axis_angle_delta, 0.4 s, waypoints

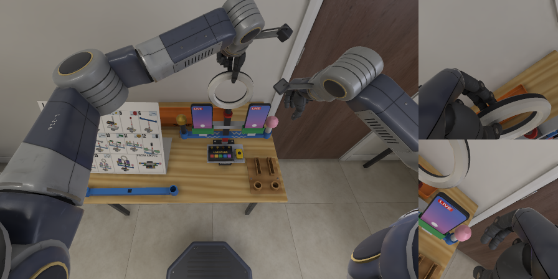R 496 -250 395, 0 -10 -99, 100 1 0, 32, tips 15 23 124, 24 71 125, 6 71 125, -10 40 66, -21 39 59. L 610 -78 435, 0 0 -100, -100 -1 0, 20, tips 15 -28 125, 24 -63 126, 6 -64 125, -10 -40 66, -22 -39 59. Base. Head 0 55. Camera 107 -2 804, 57 0 -82, 0 -100 0

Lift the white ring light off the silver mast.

right position: 0.0 0.0 -0.1; rotation: 1.00 -0.01 0.00 0.7; gripper: 3.3; thumb: 0.0 0.0 0.0; index: 0.0 0.0 -0.1; middle: 0.0 0.0 0.0; ring: 0.0 0.0 0.0; little: 0.0 0.0 0.1
left position: 0.0 0.0 0.1; rotation: -0.31 0.19 -0.93 0.6; gripper: 0.2; thumb: 0.2 -2.4 -0.8; index: -0.2 1.3 -0.4; middle: 0.0 1.0 -0.4; ring: 0.0 0.0 -0.3; little: 0.1 -0.1 -0.2
base: 0.0 0.0 0.0
